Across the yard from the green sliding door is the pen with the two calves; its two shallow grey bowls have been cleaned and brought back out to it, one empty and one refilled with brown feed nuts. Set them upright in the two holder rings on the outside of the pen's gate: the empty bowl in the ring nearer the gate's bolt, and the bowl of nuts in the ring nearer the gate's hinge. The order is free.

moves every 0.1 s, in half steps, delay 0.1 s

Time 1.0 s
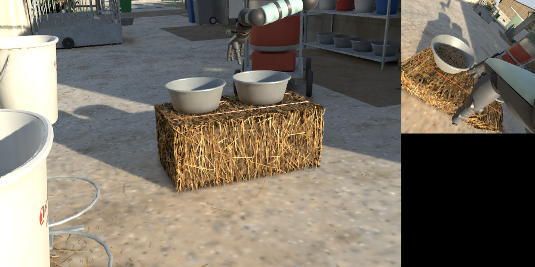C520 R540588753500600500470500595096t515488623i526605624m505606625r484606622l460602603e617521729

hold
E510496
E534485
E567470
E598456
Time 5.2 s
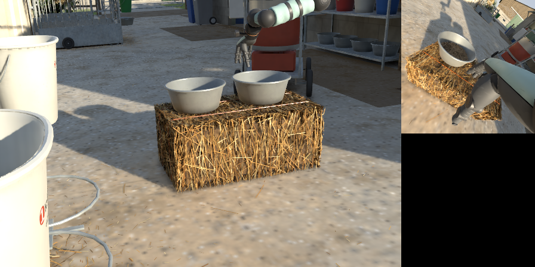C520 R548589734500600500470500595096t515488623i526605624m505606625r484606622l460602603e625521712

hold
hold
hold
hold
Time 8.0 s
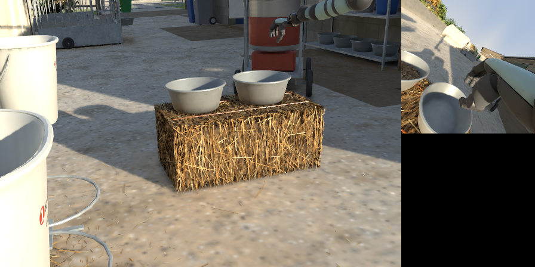C520 R598569808475587543457450575036t515521624i523572626m505572625r487573622l467573609e658521693

R534488548509498504500
R524492532506498502500
R511496515
hold
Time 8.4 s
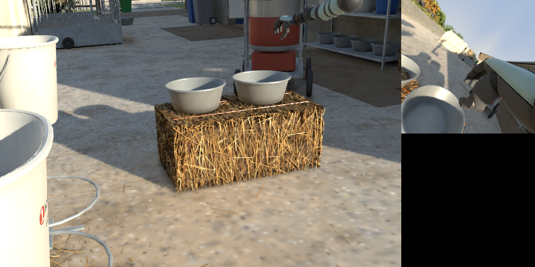C520 R603567815472584547457445572036t515521624i523572626m505572625r487573622l467573609e653522696

hold
hold
R500506500
R500514500e500514500
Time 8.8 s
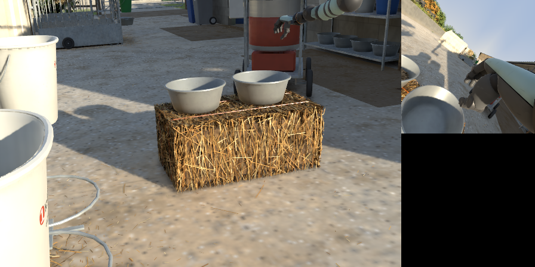C520 R603567815472584547457445572036t515521624i523572626m505572625r487573622l467573609e653522696

R500526500e500530500
R500536500e500540500
R500544500e499542502
R500552500e499542502
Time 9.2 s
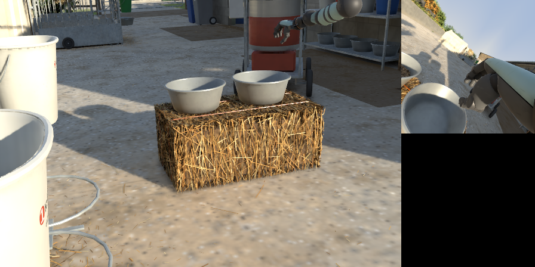C520 R603576815472584547457446572036t515521624i523572626m505572625r487573622l467573609e653530696

R500548500e499542502
R500542500e499542502
R500540500e500542500
R500542500e500542500
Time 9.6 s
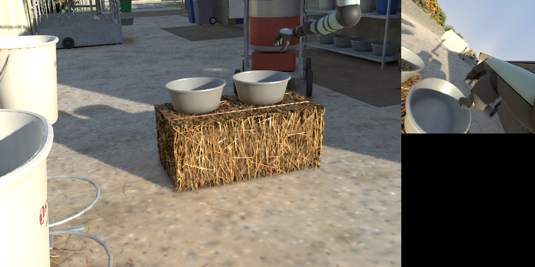C520 R603585815472584547457445572036t515521624i523572626m505572625r487573622l467573609e653537697

R500542500e500542500
R500542500e499542502
R500542500e499542502
R500542500e500542500
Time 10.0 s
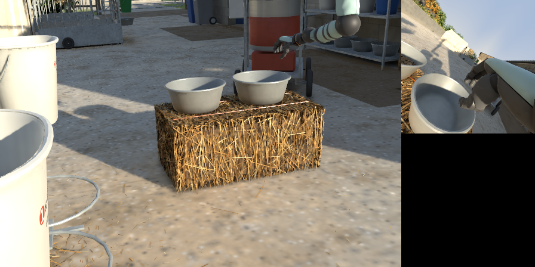C520 R603595815472584547457446572036t515521624i523572626m505572625r487573622l467573609e652549697

R500540500e500542500
R500538500e500542500
R500540500e500542500
R500544500e499542502
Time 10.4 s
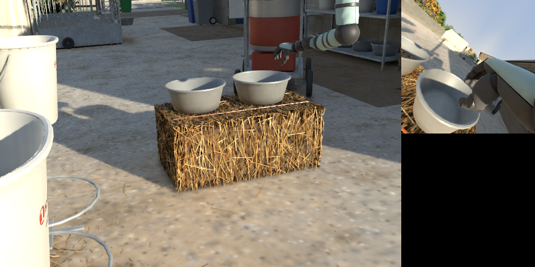C520 R603603815472584547457445572036t515521624i523572626m505572625r487573622l467573609e652556697

R500542500e500540500
R500538500e500540500
R500536500e498540499
R500532500e500540497
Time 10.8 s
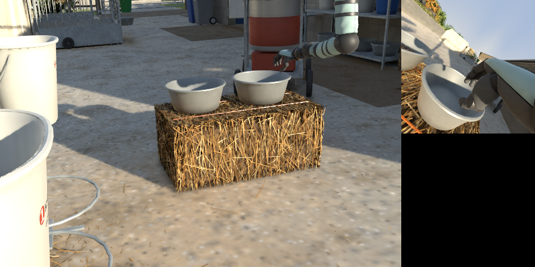C520 R603612815472584547457446572036t515521624i523572626m505572625r487573622l467573609e653565697

R500522500e500532497
hold
hold
hold
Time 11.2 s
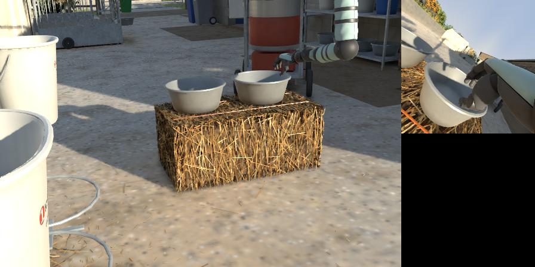C520 R603616815472584547457446572036t515521624i523572626m505572625r487573622l467573609e653571696

hold
R500502500
Rt500501500i500499500m500499500r500499500
R498514503
R498530506
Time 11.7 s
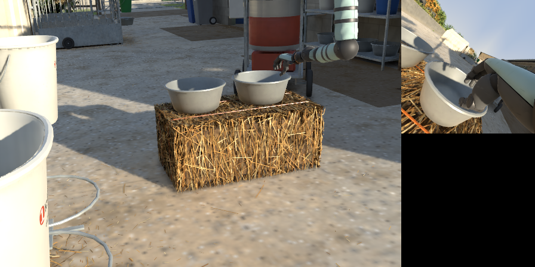C520 R603617816472584547457446572035t515522624i523571626m505571625r487572622l467573609e653571697

R496542509
R496552512
R495558514
R493556512
